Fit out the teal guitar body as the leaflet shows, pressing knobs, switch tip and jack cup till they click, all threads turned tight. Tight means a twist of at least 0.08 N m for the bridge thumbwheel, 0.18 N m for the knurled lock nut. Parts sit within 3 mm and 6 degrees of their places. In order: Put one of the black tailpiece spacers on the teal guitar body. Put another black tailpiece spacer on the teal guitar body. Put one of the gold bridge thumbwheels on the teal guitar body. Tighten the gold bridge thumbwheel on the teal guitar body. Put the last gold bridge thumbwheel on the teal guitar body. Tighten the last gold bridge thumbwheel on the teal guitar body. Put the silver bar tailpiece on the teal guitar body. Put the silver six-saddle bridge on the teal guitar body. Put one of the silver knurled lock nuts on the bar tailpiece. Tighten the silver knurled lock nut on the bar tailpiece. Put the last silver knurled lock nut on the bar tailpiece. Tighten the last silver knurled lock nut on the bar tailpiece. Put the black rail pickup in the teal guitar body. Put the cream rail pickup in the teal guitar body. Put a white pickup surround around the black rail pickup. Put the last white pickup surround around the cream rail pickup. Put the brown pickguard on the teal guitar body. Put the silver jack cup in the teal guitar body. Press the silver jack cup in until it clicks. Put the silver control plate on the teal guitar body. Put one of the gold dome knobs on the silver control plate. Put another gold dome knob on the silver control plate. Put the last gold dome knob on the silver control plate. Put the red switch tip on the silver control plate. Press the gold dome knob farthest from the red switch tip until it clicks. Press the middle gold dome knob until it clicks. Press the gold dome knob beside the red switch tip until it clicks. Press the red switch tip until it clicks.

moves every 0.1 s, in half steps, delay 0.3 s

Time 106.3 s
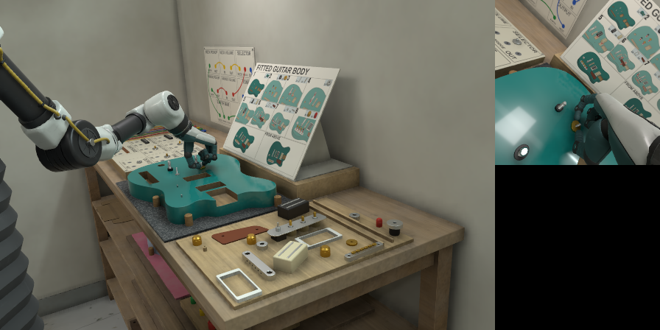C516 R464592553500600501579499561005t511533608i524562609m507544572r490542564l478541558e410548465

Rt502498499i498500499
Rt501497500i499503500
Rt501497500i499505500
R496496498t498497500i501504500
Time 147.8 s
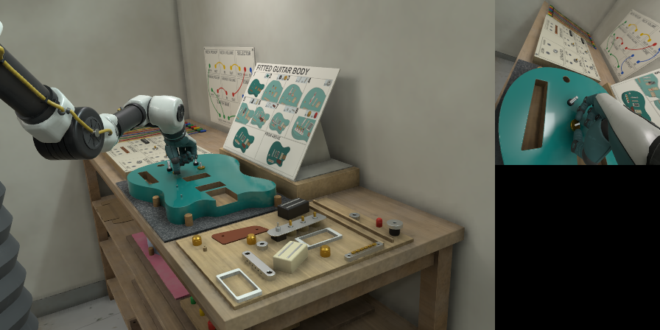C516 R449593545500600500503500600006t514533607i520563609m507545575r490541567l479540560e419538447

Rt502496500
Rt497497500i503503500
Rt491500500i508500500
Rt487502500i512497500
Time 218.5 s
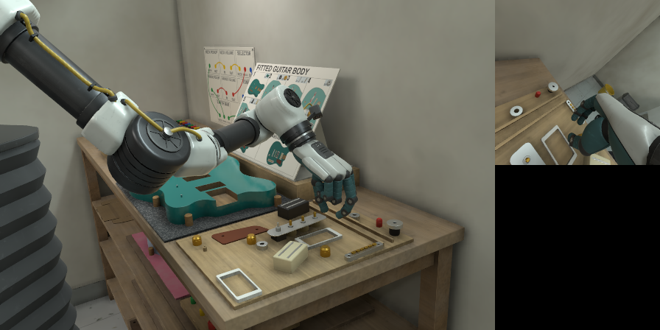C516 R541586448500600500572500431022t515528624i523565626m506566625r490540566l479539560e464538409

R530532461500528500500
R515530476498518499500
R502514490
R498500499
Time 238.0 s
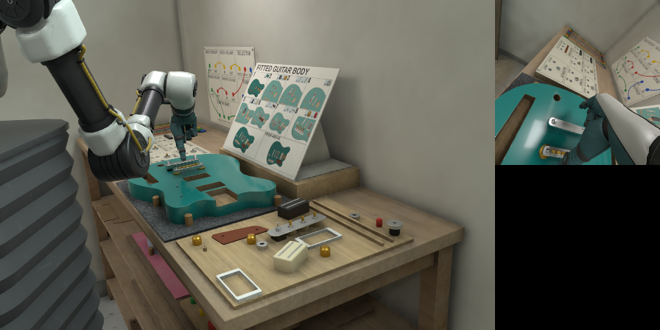C516 R448580560501600500474500597071t515488623i515604624m506543575r490540566l479539560e435554464

hold
hold
hold
hold
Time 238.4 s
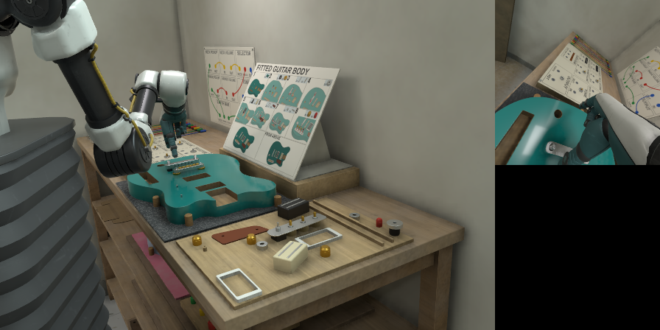C516 R442580566501600501468500595071t515488623i515604624m506543575r490540566l479539560e435555469

hold
hold
hold
hold
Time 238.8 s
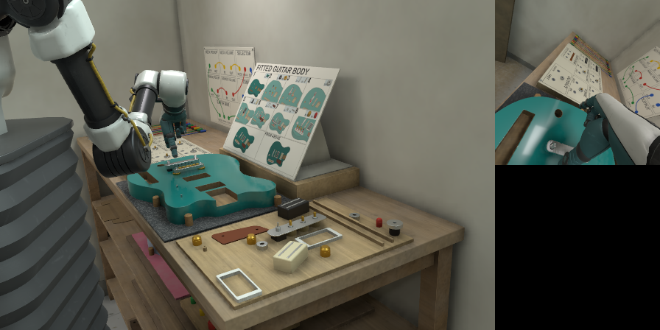C516 R442580566501600501468499595071t515488623i515604624m506543575r490540566l479539560e435554469

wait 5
R502490486500514500500t500513501i500492501
R508486473500530500500t500516500i500488501
R512486464500538500500t500515498i500489500
R514490463500540500500t500510492i500494498
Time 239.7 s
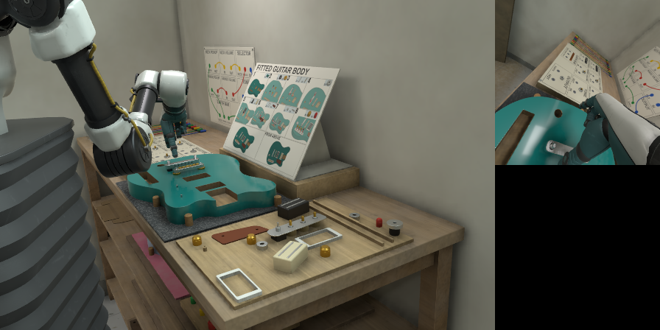C516 R442580566501600501469500595070t515488623i515604624m506543575r490540566l479539560e435555468

R519494462500540500500t500512485i499492489
R523494462500540500500t500510485i500488482
R526494461500540500500t501512490i501489484
R526496461498540499500t501510496i502491492
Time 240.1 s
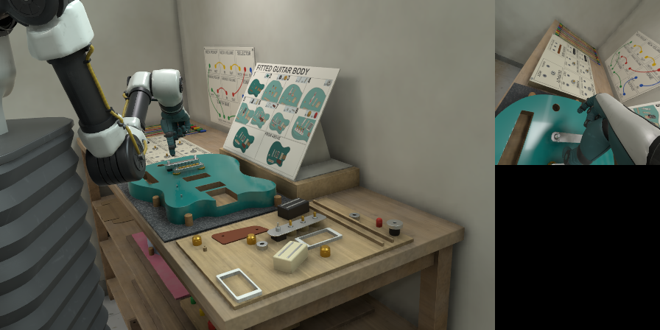C516 R445578560500600501492499600046t516506621i515590625m506543575r490540566l479539560e432557463

R528498460498540499500t501507499i502490499
R530496461500540500500i500495500
R533496460500540500500i500495500
R535496461498540499500
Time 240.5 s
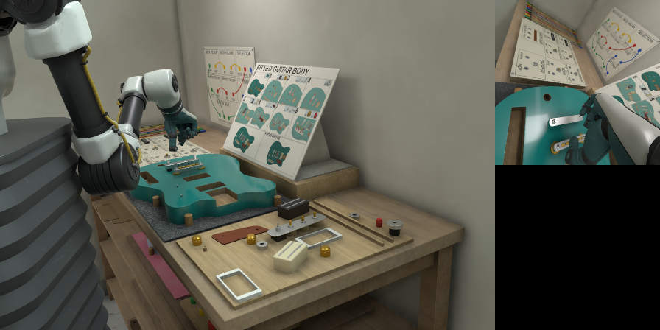C516 R451577551500600500525500597022t517522607i517574608m506543575r490540566l479539560e431560454

R537498461499540497500t500501500
R539498460499540497500t500500499i501498499m500500499
R540498459500540500500t500504499i501495498m500500497r500501498l500500498
R542498459500540500500t500501499i500498499m500501500r500500499l500499500
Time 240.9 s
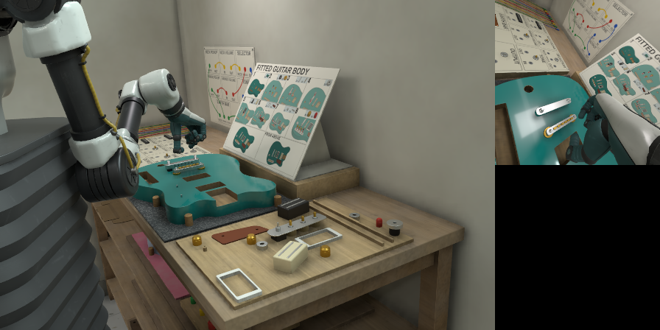C516 R459577543500600500552500585017t517524607i517568608m506543575r490540566l479539560e433560449

R545500458500540500500t500501500i499502500m500500501r500500501
R545500458498540499500i499503501r500500501l500500501
R546500459498540499500
R549500458500542500500
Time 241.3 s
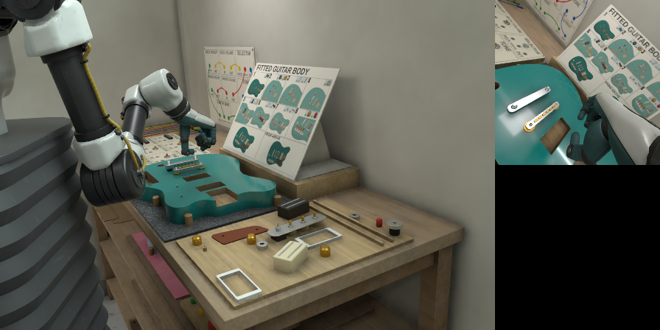C516 R467577535500600500572499569013t517526606i518565607m506543573r490540565l479539559e437560445

R550500456500542500500
R552500457500540500500
R553500458498540499500
R555500459498540499500
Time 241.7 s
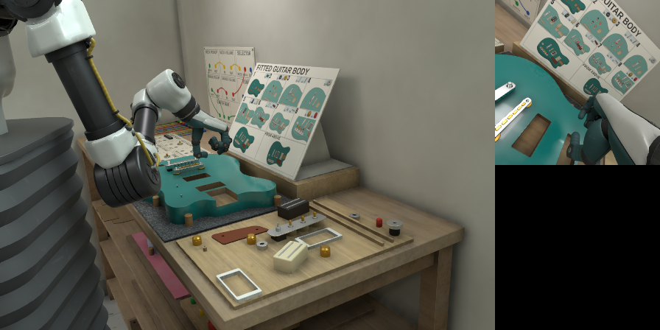C516 R477578526500600500589500545014t517526606i517568608m506543574r490540566l479539560e446558440

R556502457500540500500
R557504455500540500500
R560502454500540500500
R561502455500542500500
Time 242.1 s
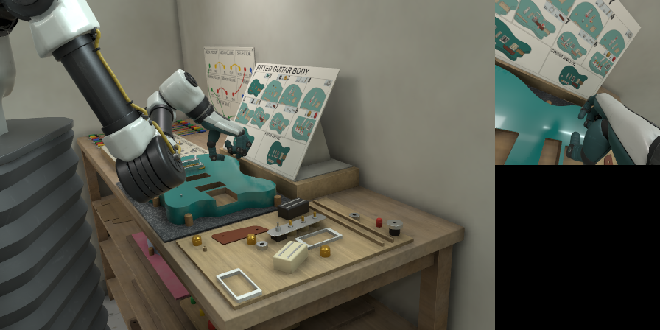C516 R489579517500600500599500517014t517526606i517568608m506543574r490540566l479539560e458554436

R563504456498542499500
R565506457498540499500
R568506455500540500500
R570506454500540500500
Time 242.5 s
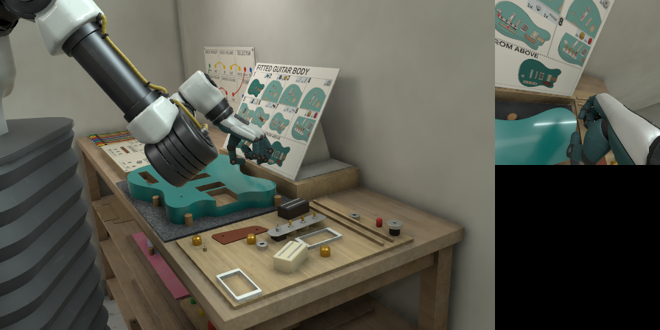C516 R502580508500600500599500487014t517526606i517568608m506543574r490540566l479539560e473544431

R571508453500542500500
R573510453500542500500
R575512454500540500500
R577514453500540500500
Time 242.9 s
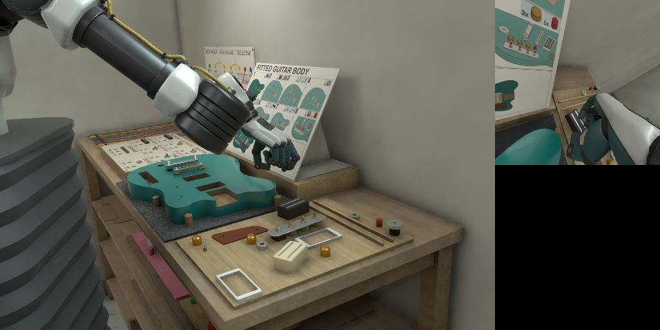C516 R518582497500600500590500456014t517526606i517568608m506543574r490540566l479539560e490525428

R578518451500540500500
R581522450500540500500
R585530452500540500500
R579540454498536499500
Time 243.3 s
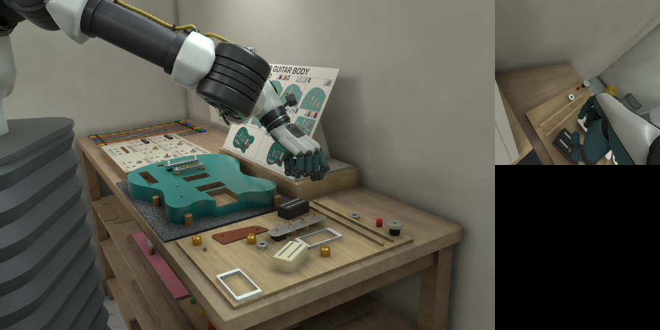C516 R535586488500600500573500432014t517526606i517568608m506543574r490540566l479539560e496516429

R557548466499526497500
R533550480499516497500
R513532490
R499512497
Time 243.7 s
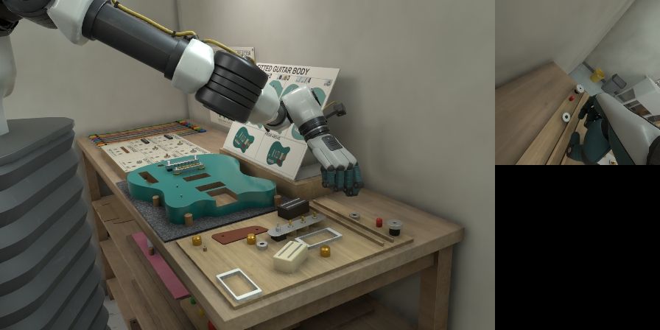C516 R551592479499600500554501416014t517526606i517568608m506543574r490540566l479539560e493522434

hold
R496496500500500500500
hold
hold
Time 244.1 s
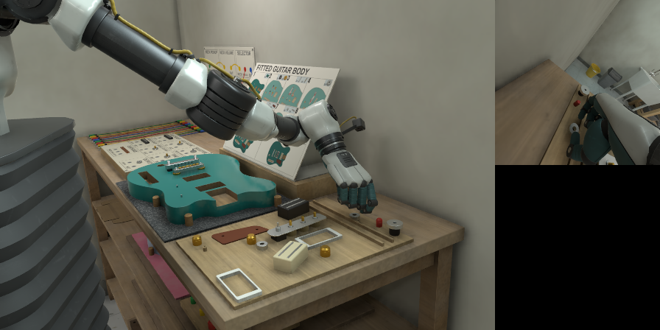C516 R556600476500600500547500412014t517526606i517568608m506543574r490540566l479539560e488529441

hold
R496496500
hold
hold
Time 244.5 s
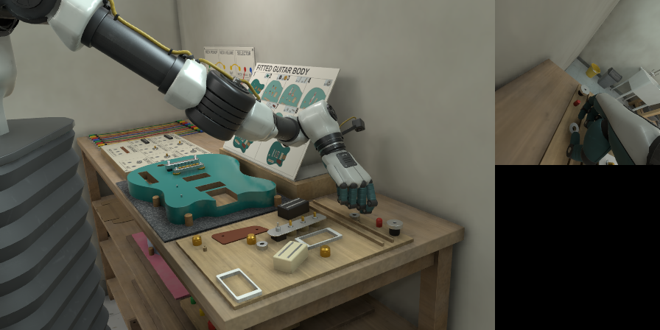C516 R556600476500600500547500412014t517526606i517568608m506543574r490540566l479539560e488529442

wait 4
R496494500
hold
hold
hold
R496508498
R495520498
R493524497
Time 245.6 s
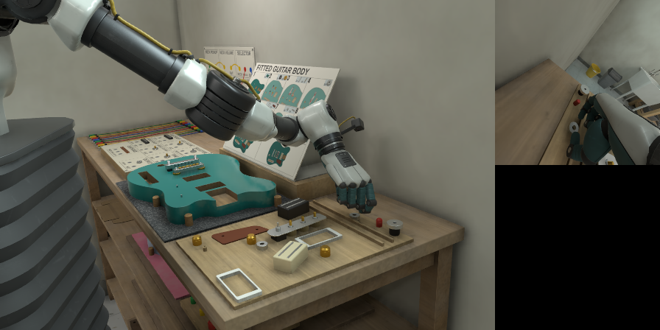C516 R555600476500600500547500412014t517526606i517568608m506543574r490540566l479539560e488529441

R496518498
hold
R496500500
hold
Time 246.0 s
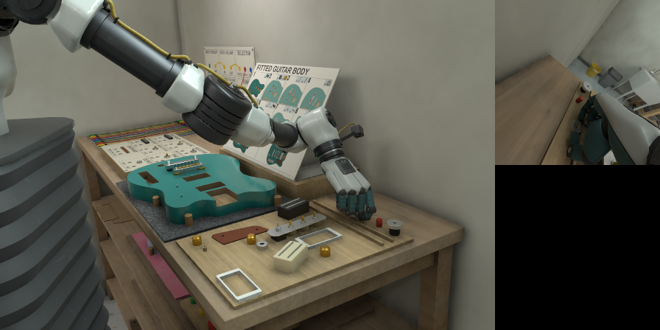C516 R555604476500600500547500412014t517526606i517568608m506543574r490540566l479539560e486531443

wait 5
Ri500501501
hold
hold
Rt500505501i500496501
R500498500
Ri500495500
Ri501495500
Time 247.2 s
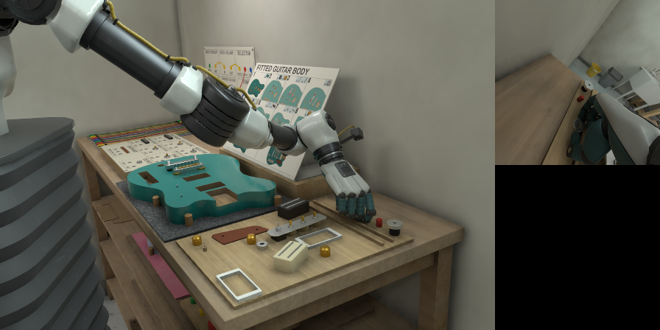C516 R555605476500600500547500412014t517526606i517568607m506543574r490540566l479539560e485532444

Rt500499499i500498499
Rt501501498i501497498m500500497r500500497l500500498
Rt501502498l501500497
Rt501504498i500496499m500500497r500500497
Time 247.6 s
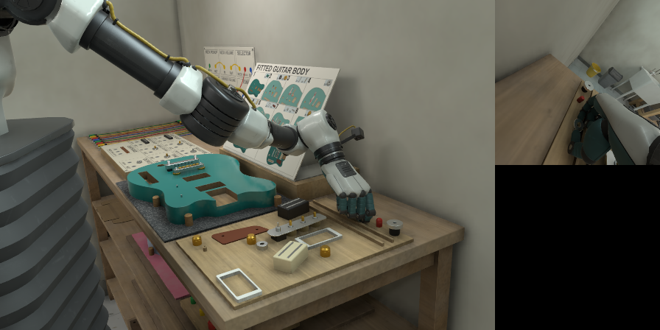C516 R555605476500600500547500412008t517530607i518563608m506543574r490540566l479539560e485532445

Ri500496500m500500497r500500497l501501497
Rt500503499m500500497r500500497
R496496500m500500497r500500497l500500498
Rm500500497r500500497l500500498
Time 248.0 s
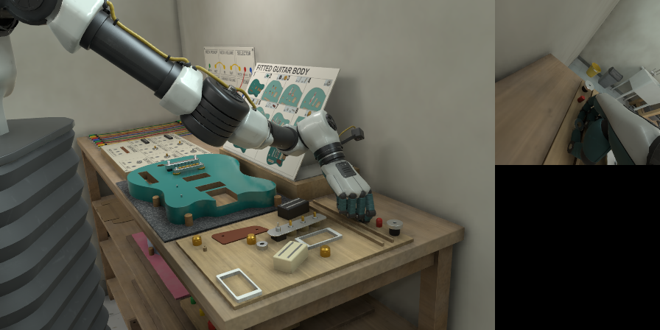C516 R555605476500600500547500412008t517530606i518563607m506543571r490540563l479539557e485532445

hold
Rm500500497r500501497l500501498
hold
hold
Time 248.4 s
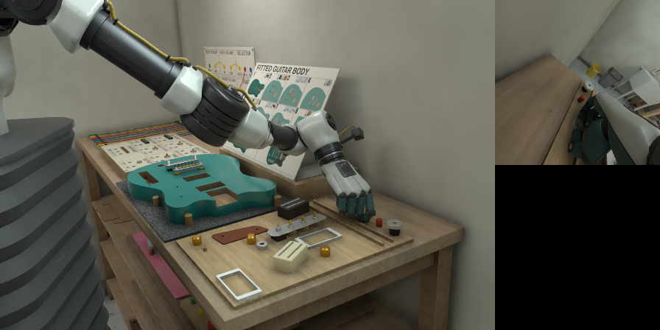C516 R555605476500600500547500412007t517531606i518563607m506543566r491540559l479540553e485532445

R496486500m500501498r499501499l500501499
R496468500
R492442503501498498500
R484418511501494498500i501495498m500501499r500501499l500500499
R466410527500488500500
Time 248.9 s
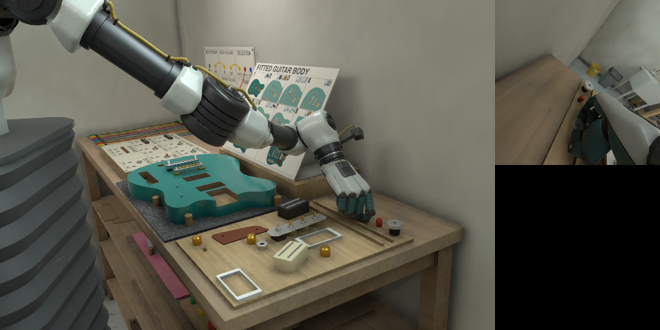C516 R555604476500600500547500412008t517531606i518563608m506544564r490541557l479541552e485532444

R447416546499480502500
R429432563499472502500
R423448571499468502500
R419462574502468501500
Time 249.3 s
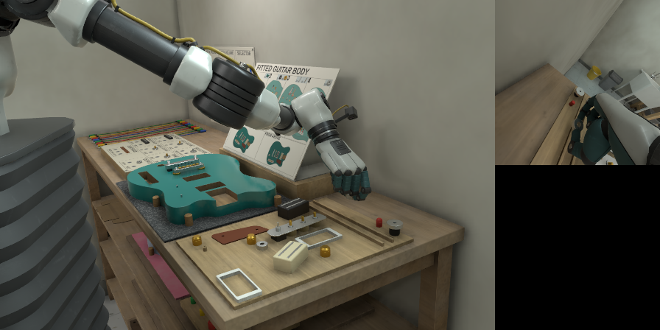C516 R552591478501600500551500414008t517531606i518563608m506545563r490542556l478542551e493521435

R419470576502466501500
R419476574504464500500
R424482569509464500500
R425484567510462498500
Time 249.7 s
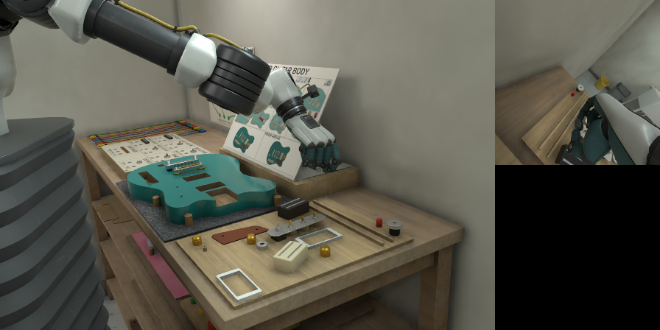C516 R537580492500600500568500427008t517531606i518563608m506545562r490542556l478541551e495519434

R424486569508462497500
R419490574503464497500
R417492579499466497500
R417494579495468498500
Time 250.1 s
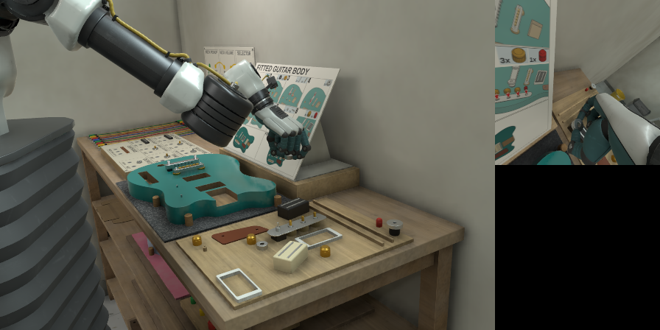C516 R521576507500600505585502447008t517531606i518563608m506545562r490542556l478541551e485533438

R417496579492472499500
R417498579492472499500
R418498577494470499500
R417500575496468500500
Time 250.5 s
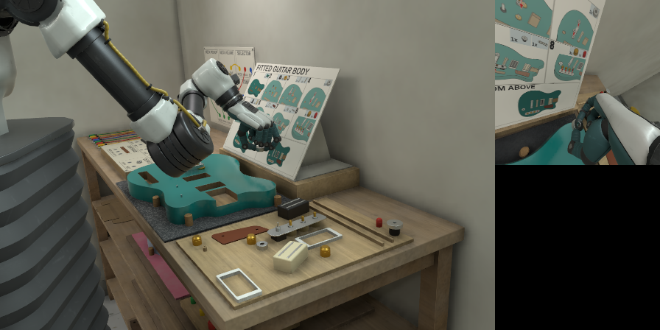C516 R504574522500600505595501470008t517531606i518563608m506545562r490542556l478541551e465549451

R418502573500468500500
R417506575500466500500
R417510575500466500500
R419514574503466499500
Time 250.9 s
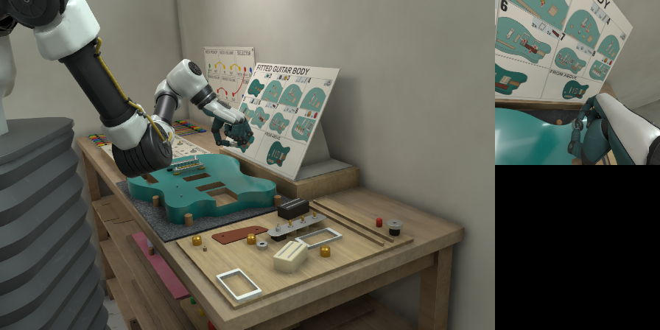C516 R484575541500600499600500494008t517531606i518563608m506545562r490542556l478541551e439553470

R420520572503466499500
R432528560502472501500
R451534542502480501500
R473528521502490501500
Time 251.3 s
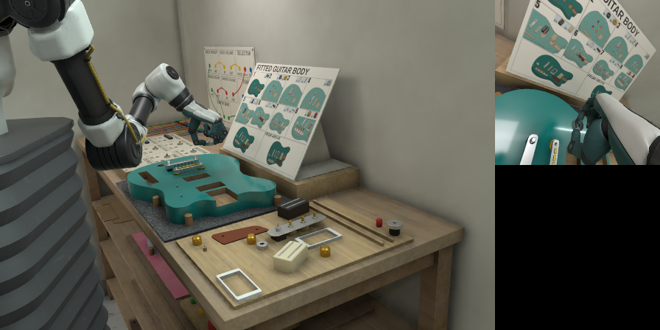C516 R469577555500600499599500516008t517531606i518563608m506545562r490542556l478541551e427552476

R489512506502496501500
hold
hold
hold
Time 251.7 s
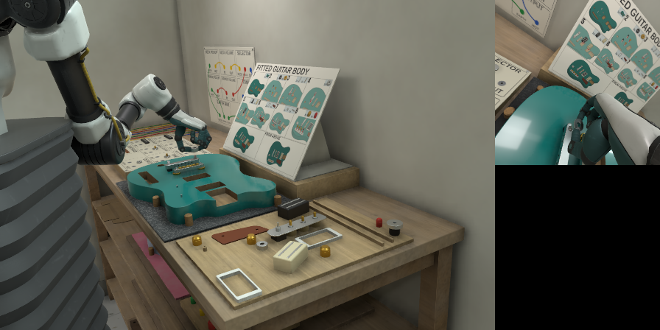C516 R459584565500600500595500531008t517531606i518563608m506545562r490542556l478541551e420551479

hold
hold
hold
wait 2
R498496499
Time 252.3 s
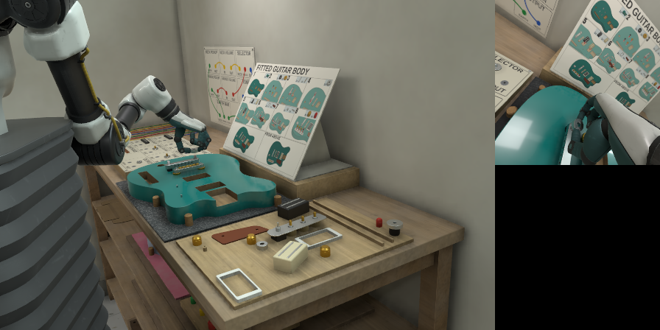C516 R459585565500600500595500531008t517531606i518563608m506545562r490542556l478541551e420551479

hold
R499498497
R501500494
R501504494
R499506497
R498506499
R498504499
R497504497
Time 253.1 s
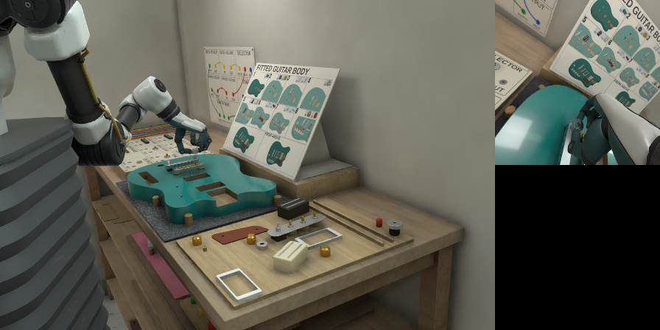C516 R459585564500600500595500531008t517531606i518563608m506545562r490542556l478541551e420551478

R497506497
R497508497
R498504499t500502499i501495497r500501500
R498502499
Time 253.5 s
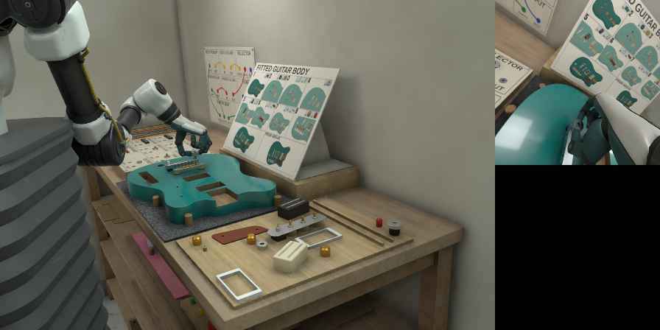C516 R459587564500600500595500531008t517531606i518563608m506545562r490542556l478541551e420551478

R498496499
hold
hold
hold
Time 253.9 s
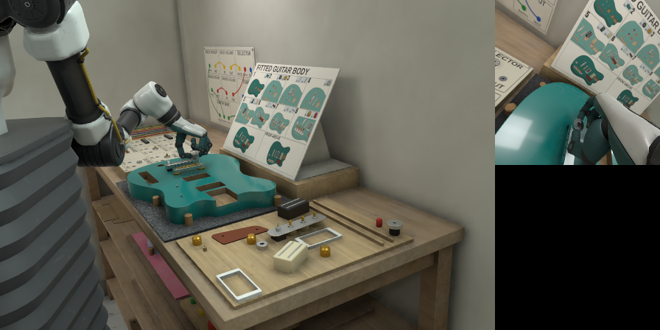C516 R459588564500600500595500531008t517531606i518563607m506545562r490543556l478541551e420551478

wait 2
Rt501504499i501497499m500500501r500500501l500500501
Rt500499500i500503500m500500502
Rt500497500i501505500m500500503r500499502l500499502
Rt496498500i503504500r500499502
Rt491500500i508500500m500500502r500499502l501499502
Rt488502500i511496500m500500502r500500502
Rt490503500r500500502l501500502
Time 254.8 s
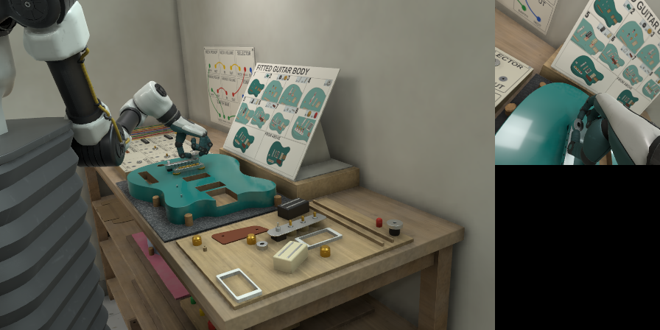C516 R459588564500600500595500531011t517529606i518565607m506545564r490543557l478541552e420551478

Rt496504500i503495500m500500502
Rt502507499i498493499r500500501
Rt505508499i496492498r500500501
Rt506506499i496494498
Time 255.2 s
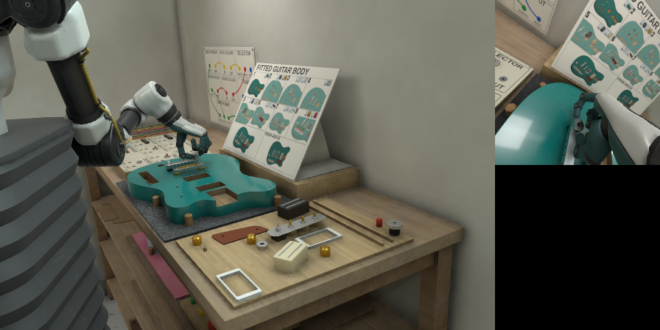C516 R459588564500600500595500531009t505530606i530563607m506545567r490542560l479540554e420551478

hold
Rt506503498i496496497l500500501
Rt506503498i495496497m500500501
Rt507503498
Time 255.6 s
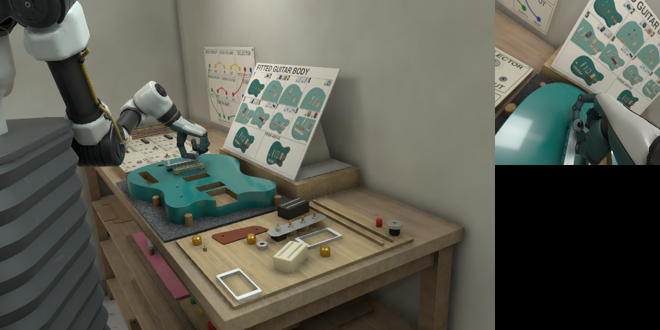C516 R459588564500600500595500531002t507535607i528559607m506545568r490542561l479540555e420551478

Rt508503497i495496497
Rt508504497i495495497
Rt508504497i495495497r500500501
hold
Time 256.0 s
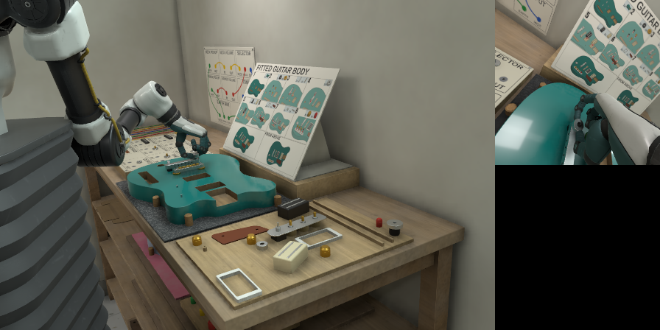C516 R459588564500600500595500531005t510533607i525562608m506545569r490542561l478540556e420551478

Rt503498499i498500499
Rt502498499i499503499
R498496499t502497500i499504500
Rt498498500i501503500
